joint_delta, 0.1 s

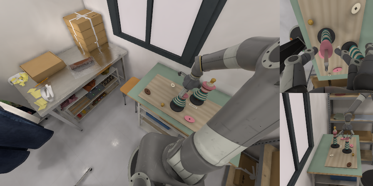R joints 37 21 33 120 -30 51 29, 507 -68 213, 0 0 -100, 80 -60 0, 54, tips 0 -40 176, 30 120 160, 0 38 178, -30 117 164. Torso joints 851. Base. Camera 10 170 869, 55 11 -83, 19 -98 0

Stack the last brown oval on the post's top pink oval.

R495479510481508543483506t500497500i500503497m500503500r500504497 B500500500
